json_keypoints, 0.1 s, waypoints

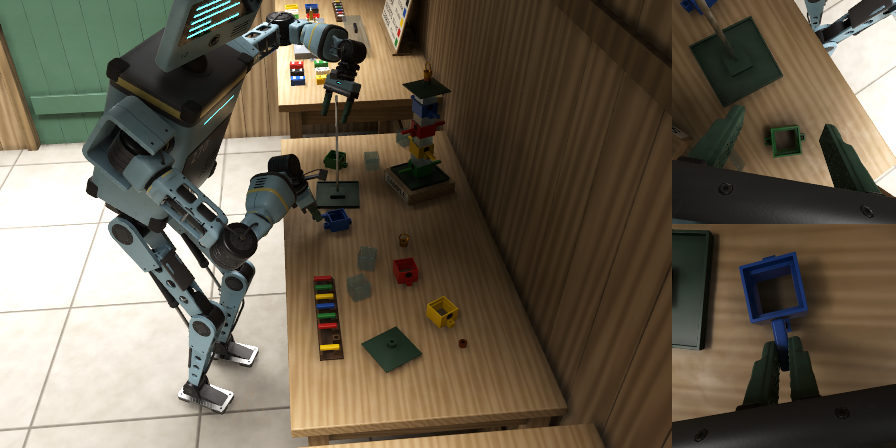R 399 73 813, 35 26 -90, 59 -81 0, 11. L 345 388 975, -16 -41 -90, -93 37 -1, 72. Base. Camera 965 -1355 1968, -26 74 -61, 95 33 -1
{"right": {"points": [357.5, 42.0, 920.8, 390.1, 85.1, 812.6, 408.1, 60.1, 812.4]}, "left": {"points": [363.9, 437.0, 1082.8, 302.5, 405.7, 974.3, 388.0, 371.1, 975.1]}, "base": [0.0, 0.0, 0.000]}

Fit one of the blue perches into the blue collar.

{"right": {"points": [359.6, 41.1, 894.8, 395.9, 79.5, 786.5, 407.4, 63.2, 786.5]}, "left": {"points": [363.7, 437.4, 1083.0, 302.3, 405.5, 974.7, 388.0, 371.6, 975.3]}, "base": [-0.4, -0.1, 0.000]}
